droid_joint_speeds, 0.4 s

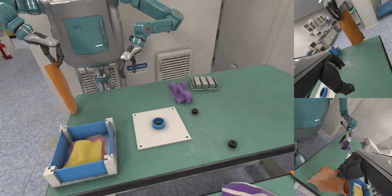R joints 110 49 -112 118 -67 43 148, 384 -109 255, 0 0 -100, 3 100 0, 0, tips 15 39 125, 22 50 126, 5 50 126. L joints 12 62 -32 136 51 -54 6, 344 186 141, 5 -7 -100, -65 76 -9, 63, tips 15 -8 124, 21 -85 125, 4 -86 125. Torso joints 367. Base. Camera 1102 175 503, -81 10 -57, 18 98 -8

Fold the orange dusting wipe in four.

[-0.02, -0.03, -0.01, -0.01, -0.03, -0.04, 0.02, 1.00, 0.000, 0.000, 0.000, 0.000, 0.000, 0.000, 0.000, 0.000, 0.000, 0.00, 0.00, 0.00, 0.00, 0.00, 0.00, 0.00, 0.34, 0.000, 0.000, 0.000, 0.000, 0.000, 0.000, 0.000, 0.000, 0.000, 0.000, 0.000, 0.000, 0.000]
